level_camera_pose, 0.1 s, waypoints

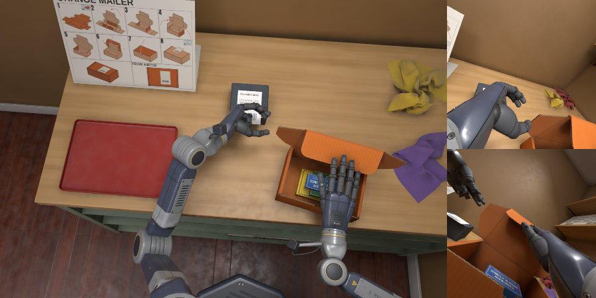R 299 971 255, 14 58 81, 9 -82 57, 30, tips 55 104 75, 26 143 98, 5 155 101, -17 146 96, -40 121 87. L 118 897 407, 92 39 -2, -2 -1 -100, 36, tips 15 -21 125, 24 -73 125, 6 -72 126, -10 -41 66, -22 -39 59. Base. Camera 1941, 0 94 35, 100 -1 0
R575743314514558581509418557030t500500500i500500500m500500500r500500500l500500500 L529724352592539498498499400036t500500500i500500500m500500500r500500500l500500500 B500500500

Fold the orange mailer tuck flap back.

R575733306504568574514427567030t499500500i500498502m500498501r499499502l499505491 L529724352592540497498499400036
